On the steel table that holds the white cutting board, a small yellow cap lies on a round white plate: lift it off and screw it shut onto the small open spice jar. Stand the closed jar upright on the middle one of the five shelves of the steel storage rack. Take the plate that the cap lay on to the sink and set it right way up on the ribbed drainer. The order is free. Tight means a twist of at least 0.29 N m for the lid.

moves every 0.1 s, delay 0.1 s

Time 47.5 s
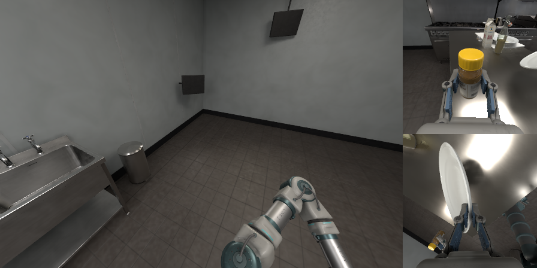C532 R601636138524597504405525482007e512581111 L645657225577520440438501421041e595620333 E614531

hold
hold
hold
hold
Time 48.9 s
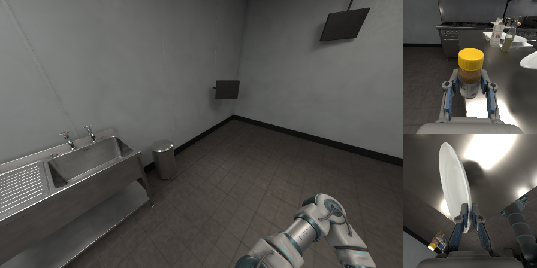C531 R591636129524597502403525492007e498581110 L644657211571520433431501428041e607621322 E620530

B467501553
B464501558
B461501564
R496496500 B458501568
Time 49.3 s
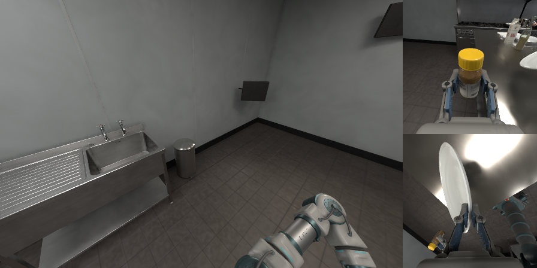C531 R591636129524597502403524492007e498581109 L644657210571520432431501428041e608621320 E620530

B455501572
B453501575
B451501579
B451501580
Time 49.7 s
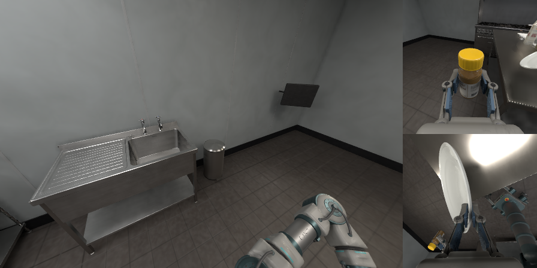C531 R590636129524597502403524492007e497581108 L644658210571520432431501428041e609621318 E620530

B450500581
B449500583
B448500584
R496496499499500498500 B449501583
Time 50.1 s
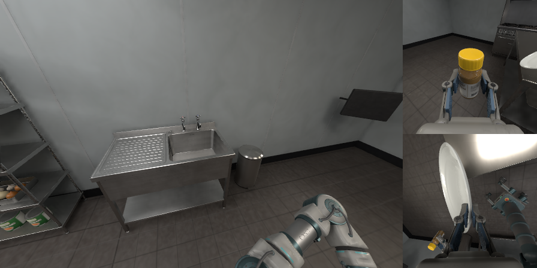C531 R590636128524597502403524492007e497581107 L643657210571520432431501428041e609621317 E620530

B449501582
R498496500 B451501579
B452501577
B454501575
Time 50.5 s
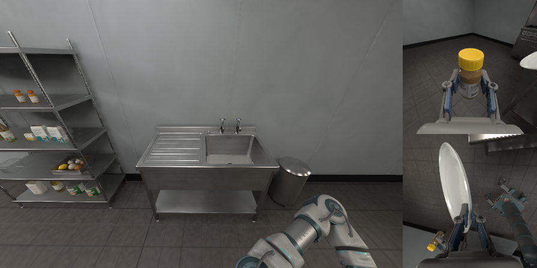C531 R591636128524597501403524492007e497581107 L644657209571520432431500428041e609621317 E620530

B456501572
B458501568
B461501563
B464501557
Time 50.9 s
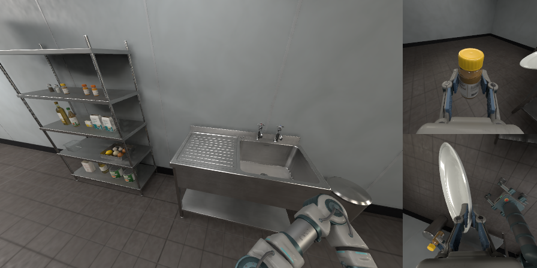C531 R591636128524597501403524492007e498581107 L644657209571520432431501428041e609621318 E620530

B468501552
B471501547
B475501540
B479501533
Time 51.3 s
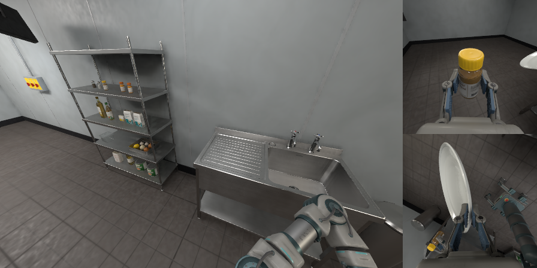C531 R591636128524597501403524492007e499581108 L644657209571520432431501428041e608621320 E620530

B484501526
R499497499500500499500 B488501520
R499497499 B493501513
hold
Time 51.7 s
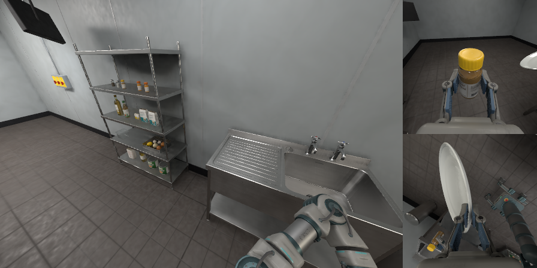C531 R591636128523597501403523492007e500581109 L644657210571520432431501428041e606621322 E620530

R499496499500500497500
hold
R497496500501500498500
hold
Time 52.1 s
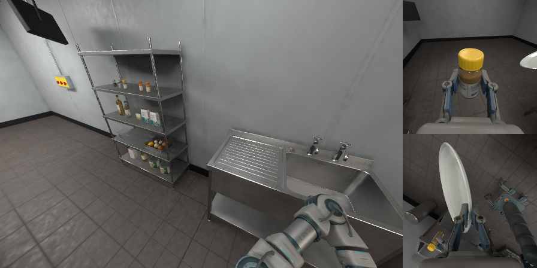C531 R591636129524597501403524492007e500581110 L644658210571520432431501428041e605621323 E620530

hold
hold
hold
hold
B498504505
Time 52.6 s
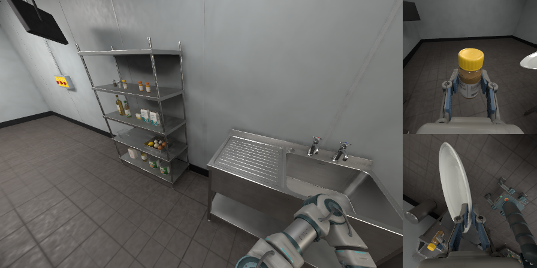C531 R591636129524597501403524492007e500581110 L644657210571520432431501428041e605621323 E620530

B493512514
B486522525
B481532535
B476540545
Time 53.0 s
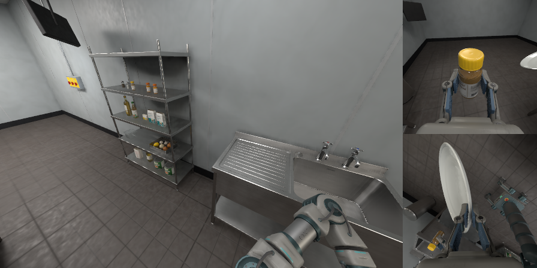C530 R591637131524597502403524492007e500581113 L645657212571521433431502428041e608621325 E620530

B471546553
B468549558
B466552562
B464553564
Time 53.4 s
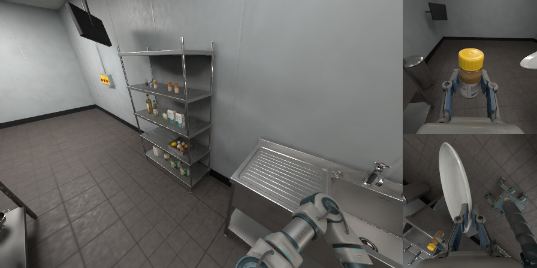C530 R591636131524597501403524492007e498580109 L645658212571520433431500428041e606621320 E620530

B463553565
B464552563
B467550560
R497496498499500498500 B470545555
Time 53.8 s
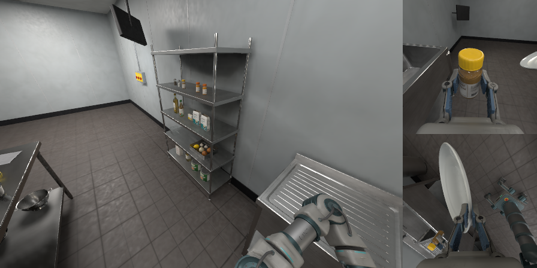C531 R591636129524597501403524492007e496581106 L644657210571520432431500428041e606621317 E620530

R497497497 B474540547
B479533539
B485524529
B491515518
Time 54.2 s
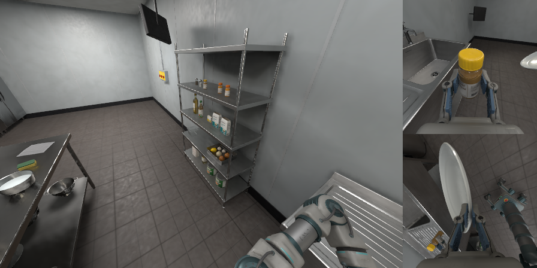C531 R590635127524597500403524491007e497581105 L643657208571520432431500428041e605620316 E620530

B497507508
B500506507
B501514515
B501526527
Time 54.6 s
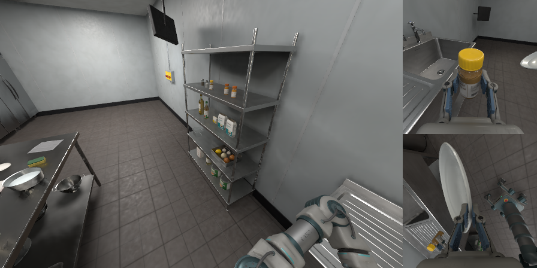C531 R590636127524597501403524492007e497581109 L643657209571521433431501428041e606620320 E620530

B501538538
B501548548
B501555555
B500559562
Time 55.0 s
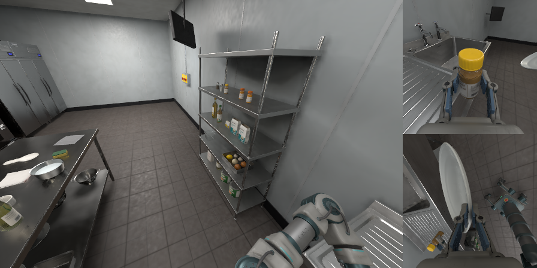C530 R593637132524597501403524492007e499580113 L646657214571521433431501428041e607622325 E620530

B500562567
B499563570
B499564571
B499563570
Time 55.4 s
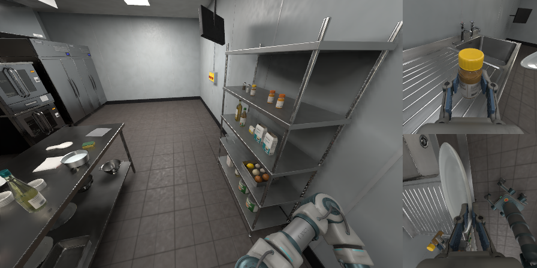C531 R591636130524597500403524491007e495580108 L644658211571520432431500428041e604621319 E620530

B499562568
B500558562
R497496501499500499500 B500552555
B501544547
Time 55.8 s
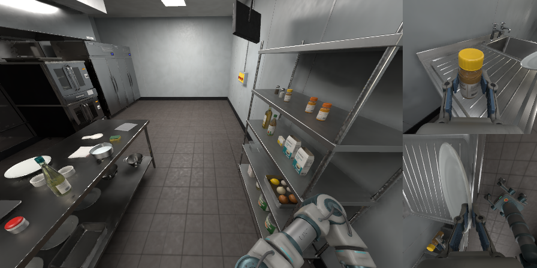C531 R590636129524597500403523491007e495581107 L644657210571520432431500428041e604621318 E620530

B501535538
B501524527
R494497493 B500513515
hold
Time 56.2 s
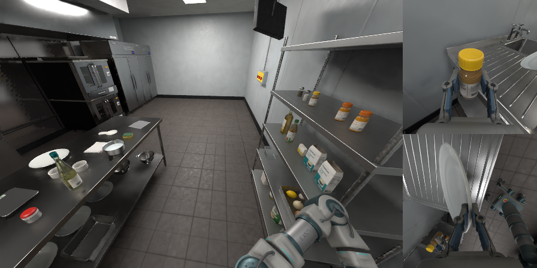C531 R589636126523597499403522491007e496581105 L642658207571520432431500428041e603620317 E620530

hold
hold
R499496501501500498500
hold
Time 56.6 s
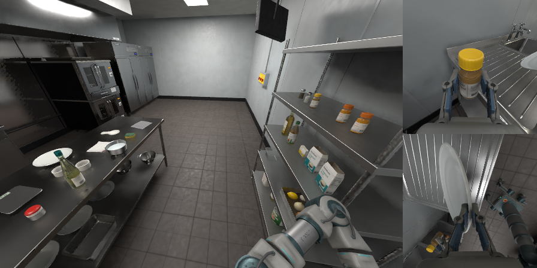C531 R590636127523597500403523492007e499581110 L643657209571520432431501428041e606620322 E620530

R502495507500500498500
hold
R499496502500500497500
hold
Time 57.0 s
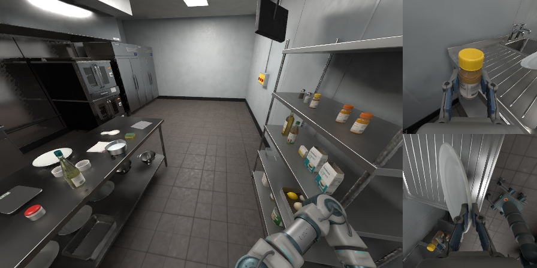C531 R591636129523597501403523492007e500581110 L644657210571520432431501428041e605621323 E620530

hold
B500500500 E496501
E481503
E456507
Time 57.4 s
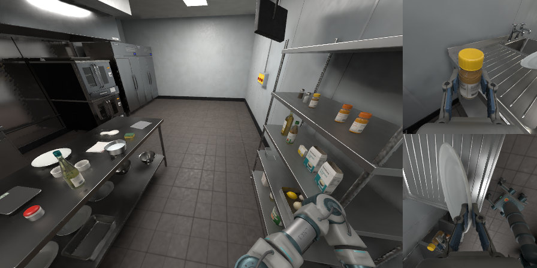C531 R592636130524597501403524491007e501581110 L644657212572520433432501427041e604621325 E619530

L499498501 E426512
R498496501 E397516
E372520
E353523
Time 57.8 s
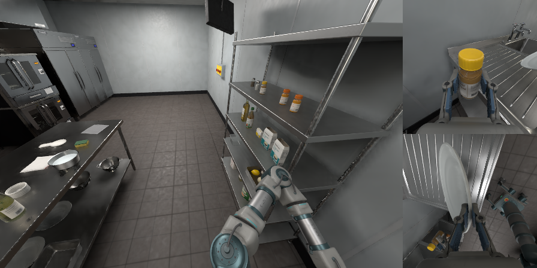C534 R619635165522597509412524460007e540580117 L643656260589520460459501409041e568620353 E601533

E341525
E337526
E342525
E354523
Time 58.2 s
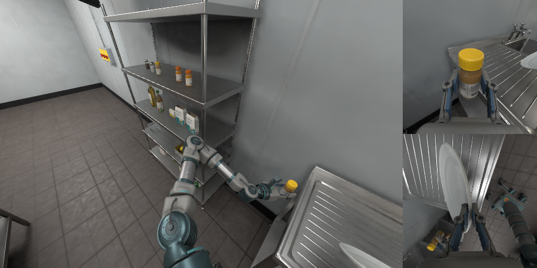C540 R633633256512597521457524413007e602578169 L592654344595520526526501403041e475618369 E561539

E373520
E399516
E430511
E461506
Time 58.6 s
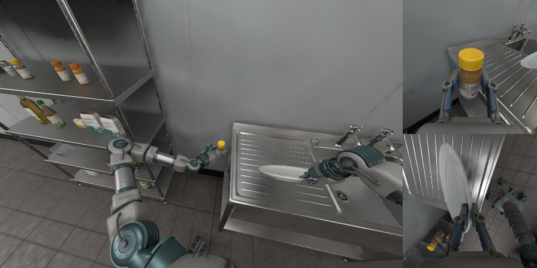C545 R601631322499597524508524403007e620576231 L520653376568520571572501431041e407616337 E530544

hold
hold
hold
hold
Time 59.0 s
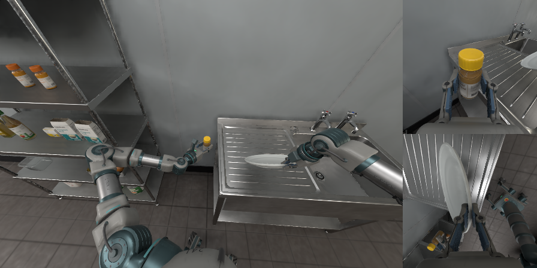C546 R592631331497597524517524404007e619576242 L507652377561520577578501438041e397616328 E525545

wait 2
R502501512502496500500
R504506526502493500500
R506511536501491500500
R507512541502490500500
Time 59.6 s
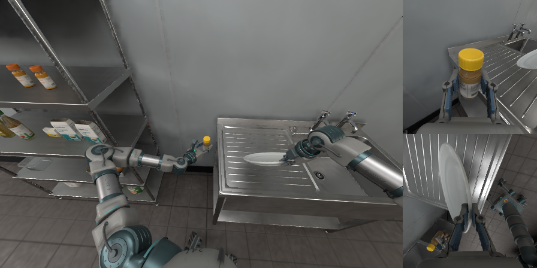C546 R593633337495597523522524405007e618578248 L507652378561520577578501438041e397616329 E525545

R506512542502489501500
R506511541502489500500
R506512541503489500500
R507514537504490501500
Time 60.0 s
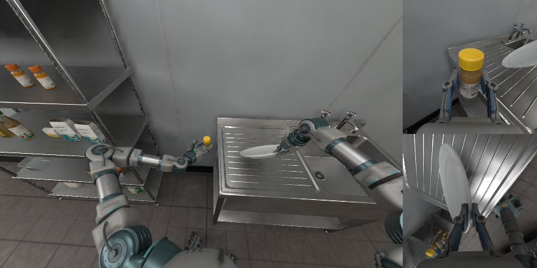C546 R596639356491597520538522410007e611587265 L507652377561520577578501438041e397616328 E525545

R510521521508492503500
R513528501513496505500
R516532485516499508500
R515532477516499510500e540521465
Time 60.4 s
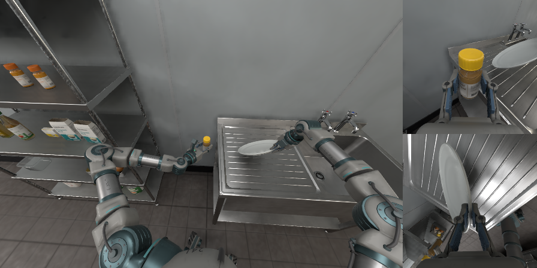C546 R601650365486595528547532418007e612597269 L507653377561520577578500438041e398616327 E525545

R513531476516499510500e534523465
R511529479516500509500e530528466
R509528481516501509500
R508524484516500510500
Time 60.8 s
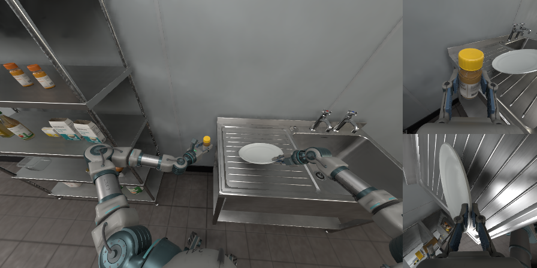C546 R605666358473584548542555428007e627606253 L507652377561520577578501438041e397615328 E525545

R507527484517500510500
R506525488517500509500
R504522491515500509500
R503519492513501508500
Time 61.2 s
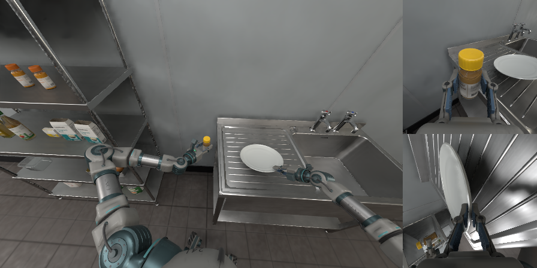C546 R608679352463567565534574443007e635622240 L506652377561520577578501438041e397616328 E525545

R503516494512501507500
R501513495511500506500
R500507496
R499500498504501502500
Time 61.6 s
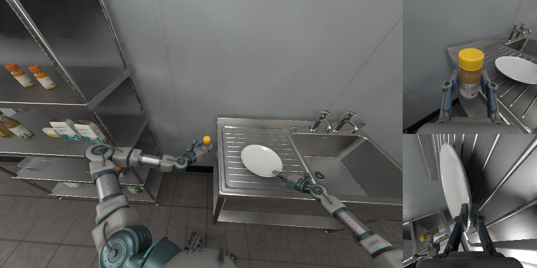C546 R610688350457553573527585455007e636636234 L507652377561520577578501438041e397616328 E525545

R498495499
hold
R498496498503500502500
R498496498
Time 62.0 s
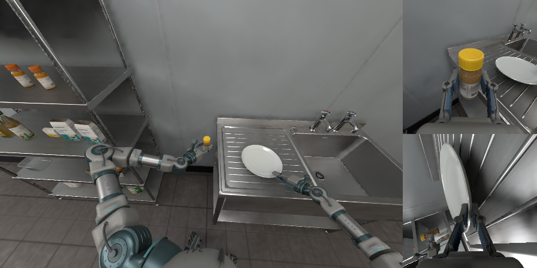C546 R610689350458552575526586456007e636637233 L507652377561520577578501438041e397616328 E525545

R498497498
R498499499
R498501499
R499501499
